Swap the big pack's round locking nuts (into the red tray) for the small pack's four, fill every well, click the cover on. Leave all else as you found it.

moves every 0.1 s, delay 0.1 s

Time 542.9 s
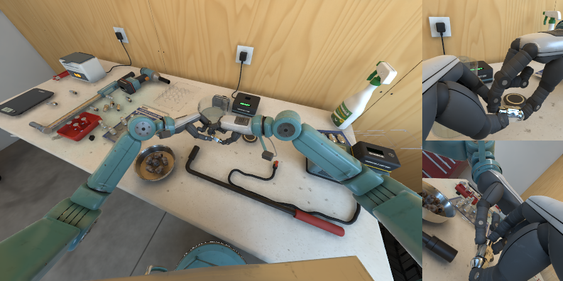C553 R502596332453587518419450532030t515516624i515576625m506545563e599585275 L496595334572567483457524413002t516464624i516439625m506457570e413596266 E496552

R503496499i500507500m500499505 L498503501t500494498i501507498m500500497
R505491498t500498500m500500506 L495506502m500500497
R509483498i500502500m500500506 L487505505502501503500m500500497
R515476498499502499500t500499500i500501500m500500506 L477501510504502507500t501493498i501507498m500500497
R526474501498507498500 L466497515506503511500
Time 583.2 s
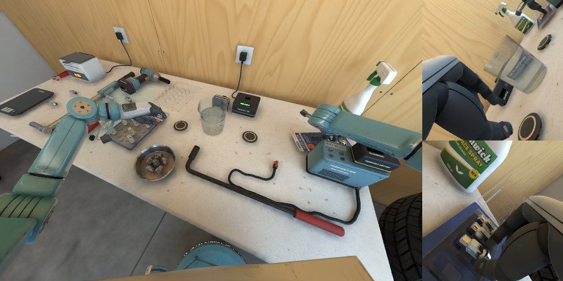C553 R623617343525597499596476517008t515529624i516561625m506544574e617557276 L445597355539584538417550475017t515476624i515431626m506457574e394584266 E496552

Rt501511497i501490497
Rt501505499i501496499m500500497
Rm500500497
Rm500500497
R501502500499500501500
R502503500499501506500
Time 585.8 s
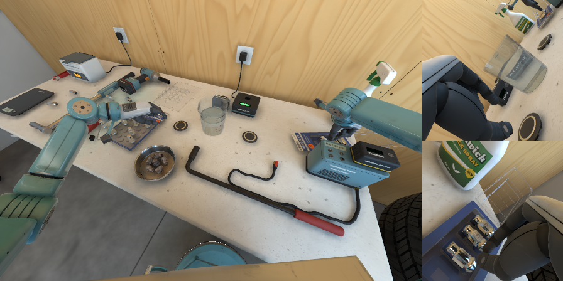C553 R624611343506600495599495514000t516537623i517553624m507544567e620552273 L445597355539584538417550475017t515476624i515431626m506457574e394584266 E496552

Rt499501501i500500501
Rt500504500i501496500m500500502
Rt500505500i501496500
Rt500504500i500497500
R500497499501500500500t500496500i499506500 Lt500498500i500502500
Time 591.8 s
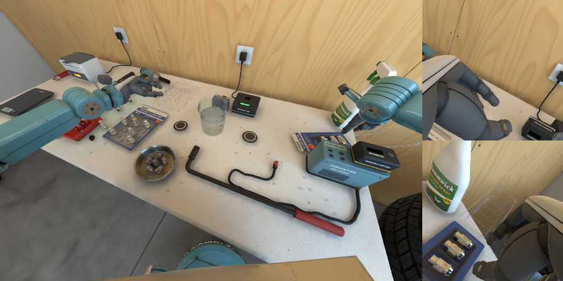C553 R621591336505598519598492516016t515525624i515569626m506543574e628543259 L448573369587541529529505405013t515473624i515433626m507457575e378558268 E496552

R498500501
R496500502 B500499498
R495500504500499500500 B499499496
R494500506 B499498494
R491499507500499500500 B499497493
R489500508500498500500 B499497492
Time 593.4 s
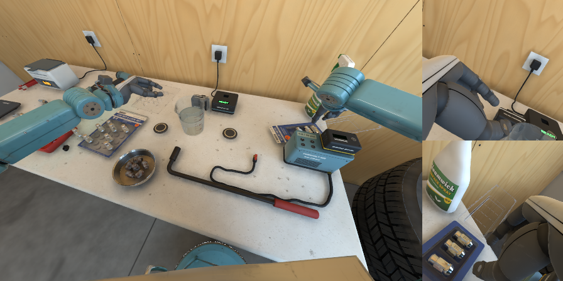C553 R597591352503598519596492528016t515525624i515569626m506543574e617550279 L448573369587541529529505405013t515473624i515433626m507457575e379558270 E496552

R470500516500495500500 B497492479
R468499516501495500500 B497492478
R467500517501495500500 B497492478
R465501516500495500500e477501520 B497492478
R464500515500495500500e476499520 B496492477
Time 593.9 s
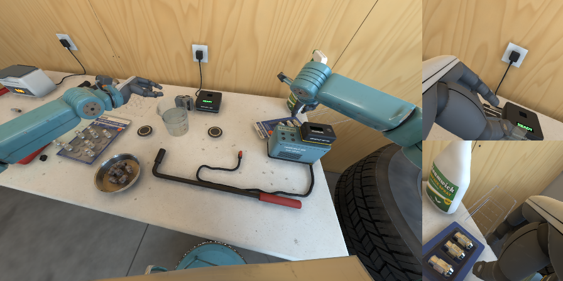C553 R580591361502598519593491536016t515525624i515569626m506543574e606552290 L448573369587541529529505405013t515473624i515433626m507457575e380558269 E496552

R464499516500495500500 B496492476
R464500515500495500500 B497492476
R463500514500495500500 B497492477
R463500513500495500500 B496491477
R462500513501495500500 B496491476
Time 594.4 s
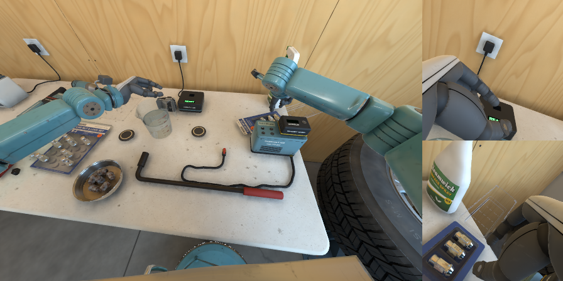C553 R560591369500598519589491544016t515525624i515569626m506543574e591553299 L448573369587541529529505405013t515473624i515433626m507457575e380558269 E496552

R463500512501495501500e472497513 B497492476
R463500512500495501500 B497492477
R463499511500495500500 B497492477
R464500509500495500500 B496492478
R465500508501495500500 B496492478
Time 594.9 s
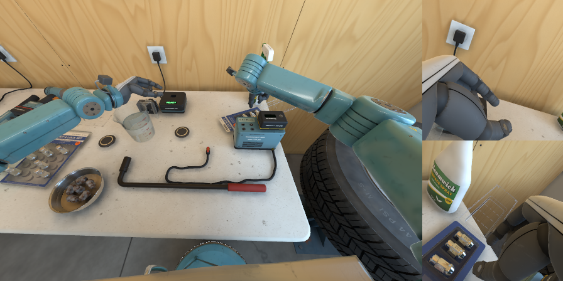C553 R540591375498598519585492552016t515525624i515569626m506543574e575552306 L448573369587541529529505405013t515473624i515433626m507457575e379558269 E496552

R465500507501496500500 B497493479
R466500507500496500500 B497493480
R467500507500496500500 B497493481
R470500505500496500500e474494502 B498493481
R472500504500496500500 B498494482
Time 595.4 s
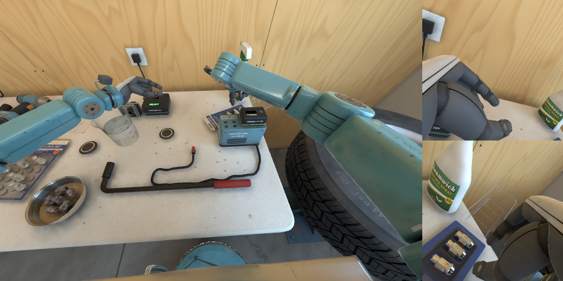C553 R521591379497598519581492559016t515525624i515569626m506543574e559550308 L448573369587541529529505405013t515473624i515433626m507457575e379558270 E496552

R473500504501496500500 B498494484
R474500503501497500500 B498495485
R477500503500497500500 B498495486
R479500503500497500500 B498495487
R481499502 B498496489
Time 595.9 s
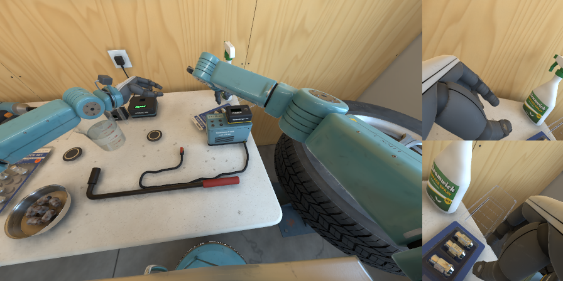C553 R508591381496598518577491564016t515525624i515569626m506543574e546549307 L448573369587541529529505405013t515473624i515433626m507457575e379558269 E496552

R483499502500498501500 B498497490
R485500501500498500500 B499497491
R489500501500498500500 B499497493
R491500501 B499498495
R493500500 B499499496
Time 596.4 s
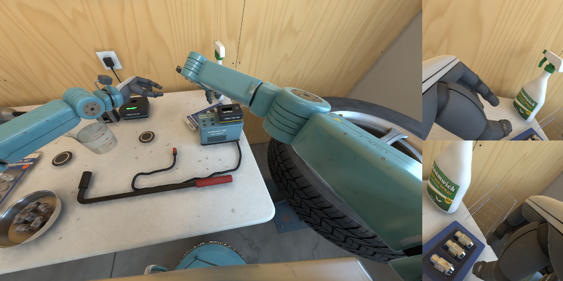C553 R500591382495598518574492566016t515525624i515569626m506543574e537547306 L448573369587541529529505405013t515473624i515433626m507457575e379558269 E496552

R495500500 B500499497
hold
hold
hold
hold
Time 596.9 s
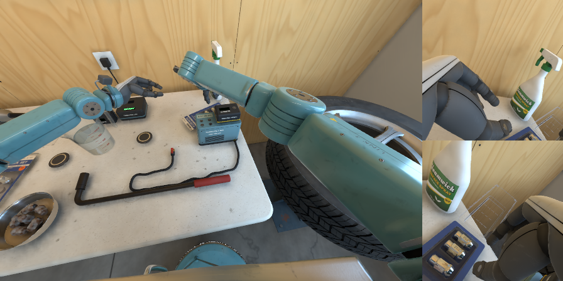C553 R498591382495598518574492566016t515525624i515569626m506543574e536547306 L448573369587541529529505405013t515473624i515433626m507457575e378558269 E496552

R500499500 L500499500
Re502502502 Le499503501
R500499500e504505505 Le498505501
Re505507506 L500500500e497507502
Re506508507 Le496508502
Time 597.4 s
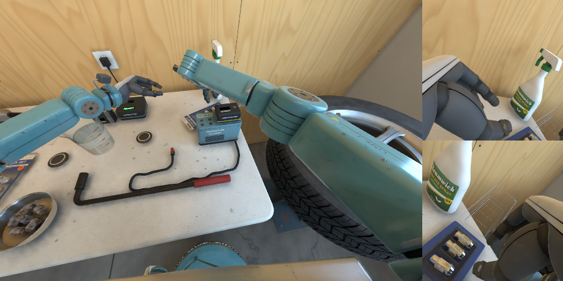C553 R498589381495598518574492566016t515525624i515569626m506543574e537547306 L448571368587541529529505405013t515473624i515433626m507457575e378557268 E496552

Re506509508 Le496510503
R500499500e506511509 Le496512503
Re506511510 L500499500e495513504
Re506512511 Le495514505
R500499500e505513511 Le495514505
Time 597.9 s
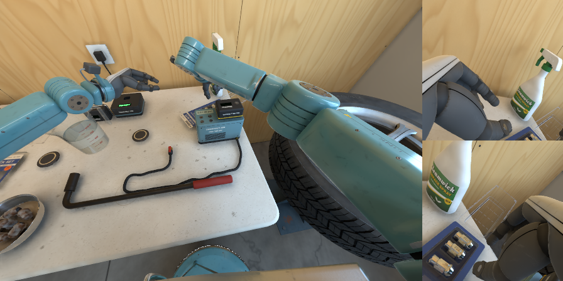C553 R499580376495598518574492566016t515525624i515569626m506543574e541544307 L449561363587541529529505405013t515473624i515433626m507457575e376555265 E496552

Re504513511 Le495514506
Re504513511 Le495514506
Re503513511 Le496515506
Re502513510 Le496515507
Re502512510 Le496514507
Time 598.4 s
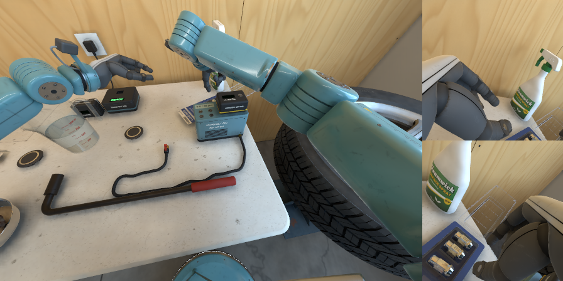C553 R499567370495598518574492566016t515525624i515569626m506543574e543539306 L449549357587541529529505405013t515473624i515433626m507457575e374551262 E496552

R500501500e502512510 L500500500e497514507
Re501510508 Le497513506
Re500509507 L500501500e498511506
Re500507506 Le498509505
R500501500e501504505 Le499507504
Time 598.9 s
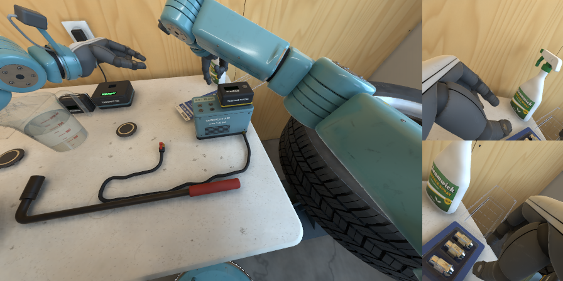C553 R499557364495598518574492567016t515525624i515569626m506543574e544534305 L449539351587541529529505405013t515473624i515433626m507457575e373547260 E496552

R500502500e502501504 L500501501e499505503
Re501499503 Le499504502
hold
hold
hold
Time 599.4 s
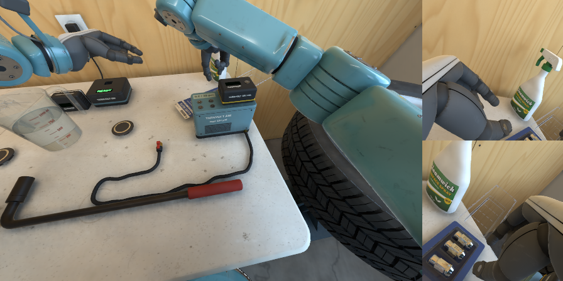C553 R500554362495598518574492566016t515525624i515569626m506543574e545531304 L450536349587541529529505405013t515473624i515433626m507457575e373545259 E496552

L500501500
hold
hold
R500500500e503491500
Re505482499
